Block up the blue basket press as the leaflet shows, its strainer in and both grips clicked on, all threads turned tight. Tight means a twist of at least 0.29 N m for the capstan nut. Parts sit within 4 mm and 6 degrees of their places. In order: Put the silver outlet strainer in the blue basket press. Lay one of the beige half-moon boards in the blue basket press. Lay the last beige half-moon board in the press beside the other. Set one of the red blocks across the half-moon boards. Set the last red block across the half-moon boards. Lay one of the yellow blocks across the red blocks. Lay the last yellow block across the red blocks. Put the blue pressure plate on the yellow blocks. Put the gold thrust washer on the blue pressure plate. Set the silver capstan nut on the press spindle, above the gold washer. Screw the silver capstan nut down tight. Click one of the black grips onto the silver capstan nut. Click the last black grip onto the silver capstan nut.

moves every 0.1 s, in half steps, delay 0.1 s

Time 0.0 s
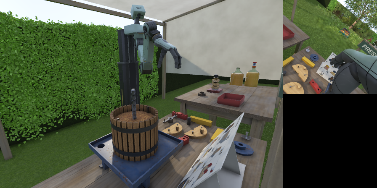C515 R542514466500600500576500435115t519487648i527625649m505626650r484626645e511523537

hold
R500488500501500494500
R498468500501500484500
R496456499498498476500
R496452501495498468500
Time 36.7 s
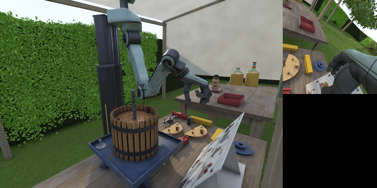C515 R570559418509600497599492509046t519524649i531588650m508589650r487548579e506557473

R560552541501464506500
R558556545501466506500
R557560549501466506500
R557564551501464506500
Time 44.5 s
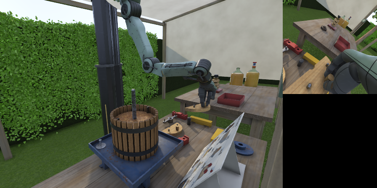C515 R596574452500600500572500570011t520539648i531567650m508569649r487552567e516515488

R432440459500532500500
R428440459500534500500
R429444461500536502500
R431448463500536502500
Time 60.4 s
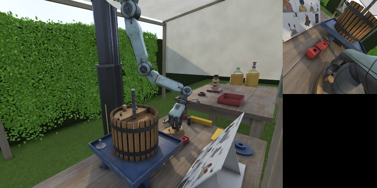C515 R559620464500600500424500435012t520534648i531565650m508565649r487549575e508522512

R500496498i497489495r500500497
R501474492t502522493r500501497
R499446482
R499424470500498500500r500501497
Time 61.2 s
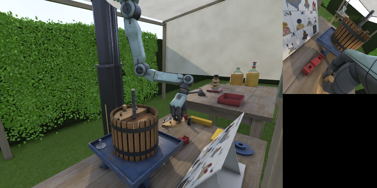C515 R559597454500600500425500433011t520535648i531565650m508565650r487551568e502523512

R505414444
R500416441498498502500
R500416439498496502500
R500418439
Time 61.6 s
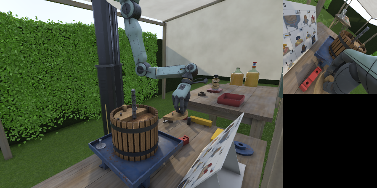C515 R559578441500600500427500432011t520535648i530566650m507565649r487551567e504523509

R498420438500498500500
R495424434
R490426431t502529489i497482492m500487493
R484428428498498502500
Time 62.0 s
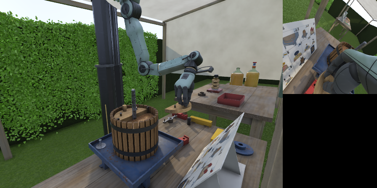C515 R558561427500600500428500431011t520535648i530566650m507565649r487551567e509521502

R476432427
R463440427
R453450427
R440460431
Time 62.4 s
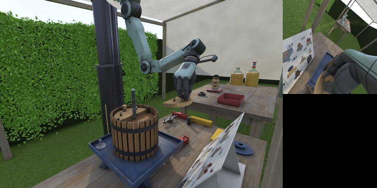C515 R552547410499600500428500430011t519535648i530566650m507565649r487551567e513517493

R428470435
R419482443
R414490449
R410498456498500500500
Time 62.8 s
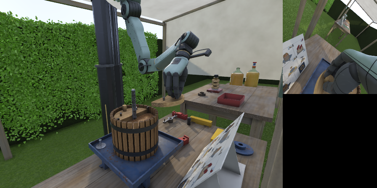C515 R535541396499600500428500430011t519535648i530566650m507565649r487551567e510516486

R406502461
R407506467
R412508472m500488494
R430512479
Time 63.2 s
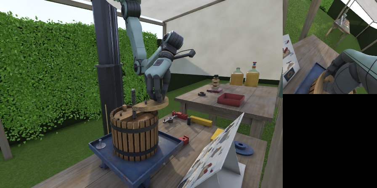C515 R515542388500600500428500430011t519535648i530566650m507565649r487551567e502517485

R451514486
R475508494
hold
hold
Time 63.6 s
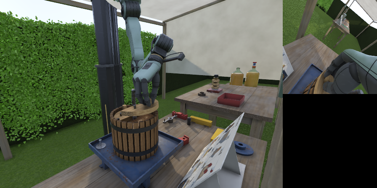C515 R506545385500600499428499430011t519535648i530566650m508566650r487551567e498518485

hold
R493500507495500495500
R484500515488502490500
R477498522484502487500
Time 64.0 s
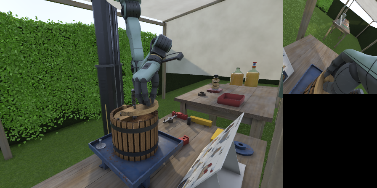C515 R505545385501600498428499430011t519535648i530565650m508566650r487551567e497519487

R479500522486502486500
R484508515490502491500
R495518505495502497500
R500522500
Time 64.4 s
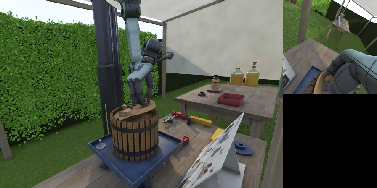C515 R501546389510599487427499432011t519535648i530565650m508566650r487551567e492522497

R500522500
R498514502
R497506505
R496502503502500502500
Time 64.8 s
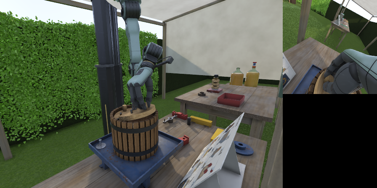C515 R501550389510599487427499432011t519535648i530565650m508566650r487551567e492522499

R498502500
R502504498505500505500
R504508497507500507500
R506512497510500509500
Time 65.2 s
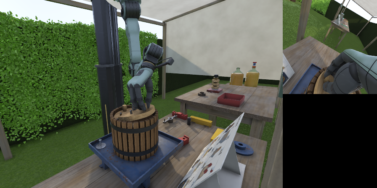C515 R501551389508599490427498432011t519535648i530565650m508566650r487551567e492522498

R505514495510500509500
R505514493510500511500
R505514495512500510500
R506506497507500507500
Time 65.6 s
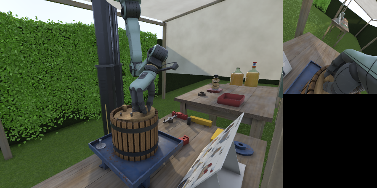C515 R502555388500600497427498432011t519535648i530565650m508566650r487551567e494521493

R502500500
hold
hold
hold
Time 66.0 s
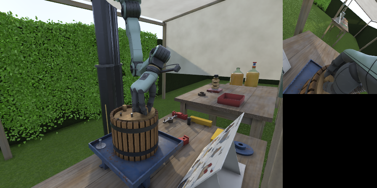C515 R502556388498600499427498432011t519535648i530565650m508566650r487551567e495520491

R502508498505500505500
R504516497508500509500
R504518497t502529490i497481491
R502516500502500502500
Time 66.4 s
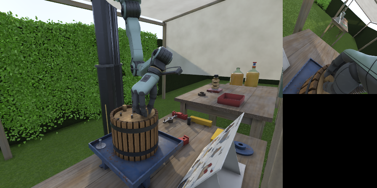C515 R502558388495600502427498432011t519535648i530565650m508566650r487551567e496520490

R500512500
R500510500i495484493
R498508500
R500504502500498500500
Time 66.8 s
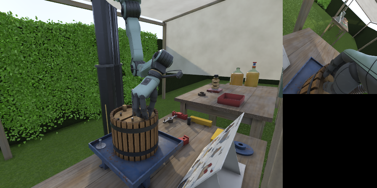C515 R503561388495600503427498432011t519535648i533564649m509566650r487551567e496520489

hold
hold
R498500500
hold
Rt502522493i495488495m499491496
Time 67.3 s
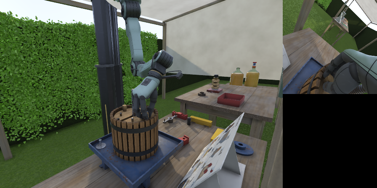C515 R503561388494600503427498432011t519535648i533564649m509566650r487551567e496520490

Rt500508498i498496498m499497498
Rt500499500i501500500m500501500
Ri501500500
Ri500501500
Rt500500499m500501500
Rt500498500i500503500m500503500
Rt500495500i500509500m500509500r500499504
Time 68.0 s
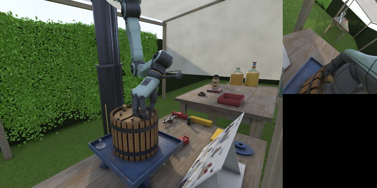C515 R502561388494600503427498431015t520532648i533566650m509567650r487551567e496520490

Rt500492500i500517499m500515499r500497507
Rt500496501i498512500m500511500r500497508
Rt500500501i498507500m500505500r500499507
Rt500503501i498503501r500500505
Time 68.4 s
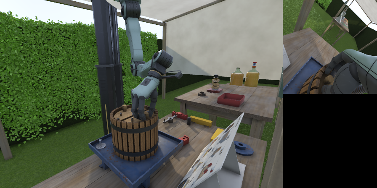C515 R502561388494600503427498431033t519526648i532577649m509579649r487549572e496520490

R500496500t500504500i499500500
R500476500r500500502
R500456500t500503499
R500440502
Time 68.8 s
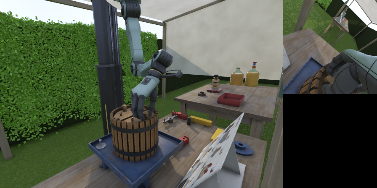C515 R502559388495600503427498431033t520529649i530581650m509581650r487548579e496520490

R500436500
R502446500
R500462500
R500480500
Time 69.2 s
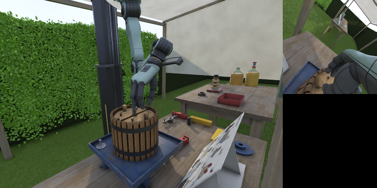C515 R503547388495600503427498431031t520531648i530581650m509581650r487549579e497519487

hold
hold
hold
R526504510502492502500t500495500i501505500m499505500
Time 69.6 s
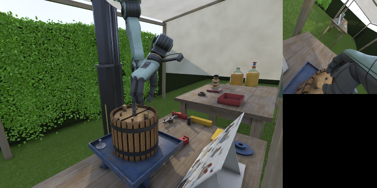C515 R503544388495600503427498431031t520531648i530581650m509581650r487549579e498518486

R554508521503484504500t500491500i501508500m499508500
R572516531503476506500t500489500i500511500m500511500
R579524535505470507500
R575528536505466507500
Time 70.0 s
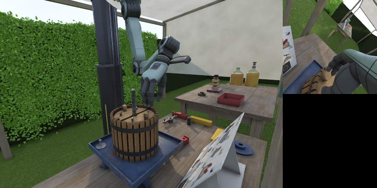C515 R515547393490599504438497422049t520522648i531591650m508591650r487549579e500519489

R568530533503466506500m500501500
R563532534501466506500
R559532535501466508500
R553534538501468508500
